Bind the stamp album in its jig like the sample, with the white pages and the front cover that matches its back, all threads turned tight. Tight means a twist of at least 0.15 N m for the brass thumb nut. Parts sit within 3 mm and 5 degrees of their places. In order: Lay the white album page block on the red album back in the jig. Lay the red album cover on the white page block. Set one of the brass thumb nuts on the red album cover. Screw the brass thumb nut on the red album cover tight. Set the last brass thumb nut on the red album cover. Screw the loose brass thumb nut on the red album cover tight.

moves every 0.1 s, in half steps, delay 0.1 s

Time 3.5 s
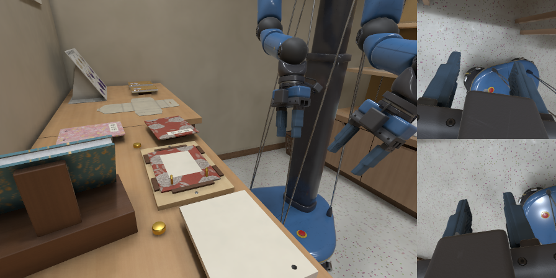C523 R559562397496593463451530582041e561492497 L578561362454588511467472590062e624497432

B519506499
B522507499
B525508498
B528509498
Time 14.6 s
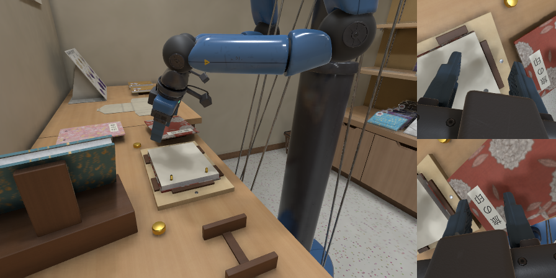C523 R471559438478593471500530595041e557495486 L469558398468589533518471594061e567497369

R515500517505534507510 L477500534501528496500
R520502522506548509500 L467502552499540494500
R523504527508558510516 L462502566500548492500
R521504527512564511500 L462502574500552492486
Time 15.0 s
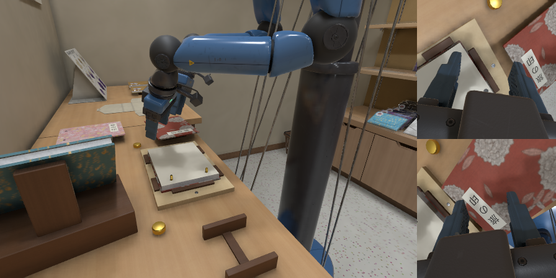C523 R474559441469593479521528594051e561493492 L465559404477589538534471589058e557498370

R518502524513566509500 L467502579498554491500
R514502521513568509506 L471504582496556491493
R510502520514570509500 L477502583496556491500
R508500520515566505500 L482502578495554493500
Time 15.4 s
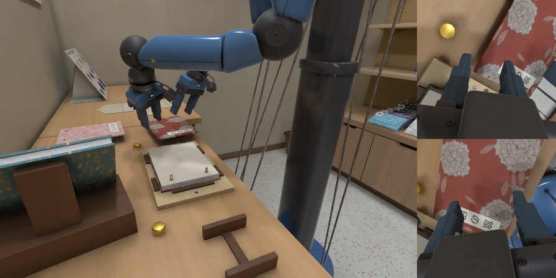C523 R478559446458591507562523575064e556493500 L457560422500591542566469569038e534496376

R505500515512552502500 L490500559497542495500
R502500509508534502500 L496498538498526498500
R501500504504518501500 L500500518498512500500
L501498506500504500497
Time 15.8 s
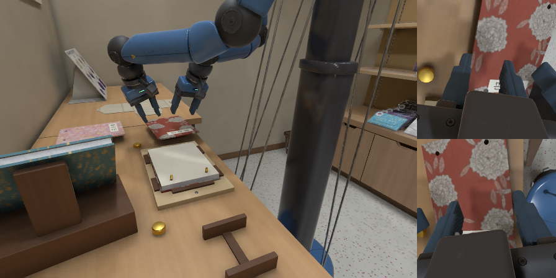C523 R479560449463588531585520548064e548495495 L455560435516592537583467545038e518491384

L502498500500500500497
hold
hold
R500500500 L498500500500500500497
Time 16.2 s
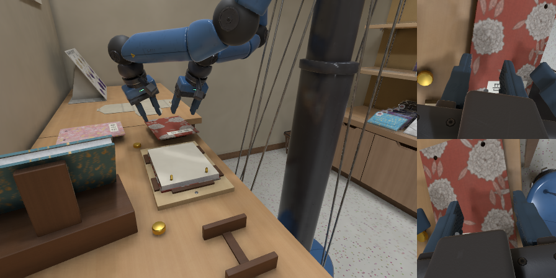C523 R479560450463587532587519546064e547496494 L455560436517592536584467544038e518490385

hold
L500500500
hold
hold
R497518505 L498520508
